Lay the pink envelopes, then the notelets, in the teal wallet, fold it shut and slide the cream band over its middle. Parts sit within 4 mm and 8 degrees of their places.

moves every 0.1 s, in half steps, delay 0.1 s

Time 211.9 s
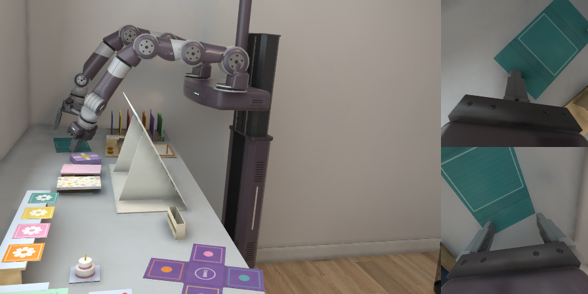C514 R348606672479597490405477477089e405499695 L370612627457586525550500587000e437507620

R504498499510464497500
R504500499510464497500
R504500499508464498500
R506500498508464498500
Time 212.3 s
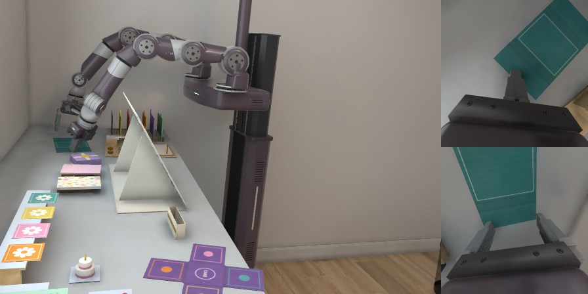C514 R349606671483598493415482450089e405501694 L370612627457586525550500587000e437507620

R505498496508464498500
R505498496507462496500
R504500499507462496500
R504500499506464498500
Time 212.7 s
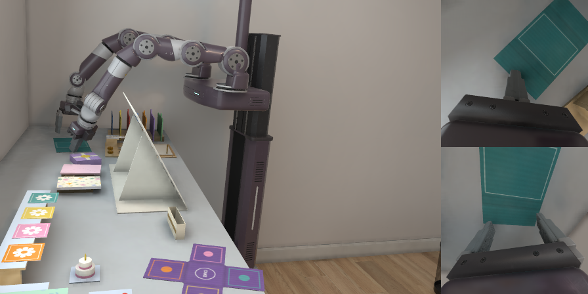C514 R349606671488599494432487428089e405503693 L370612627457586525550500587000e437507620

R506500498506464498500
R506498498507462496500
R504498499507462496500
R503500497506464498500
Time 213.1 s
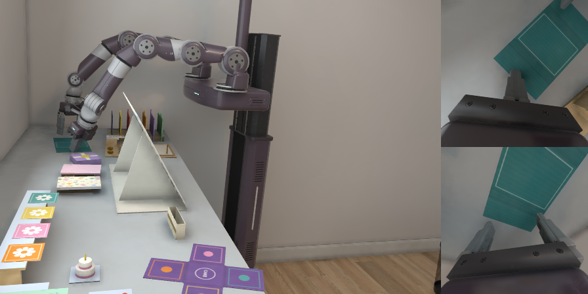C514 R350606671491600496455493411089e405505693 L370612627457586525550500587000e437507620

R505502496506464498500
R507502496503462497500
R507500496503462497500
R505500494503462497500
